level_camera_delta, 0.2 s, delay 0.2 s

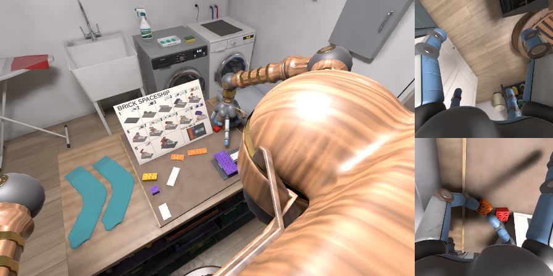R 105 776 778, 0 100 0, -100 0 5, 36, tips 0 -28 163, 146 0 158, 0 28 163, -146 0 157. L -705 601 -109, 0 100 0, 65 0 76, 195, tips 0 110 179, 110 0 179, 0 -110 179, -110 0 179. Base. Head -50 48. Camera 1668, 0 75 66, 100 0 0

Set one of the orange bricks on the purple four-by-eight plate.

R500500500500500500479t500510499i500500500m500491499r500500501 L500500500500500500500 B500500500
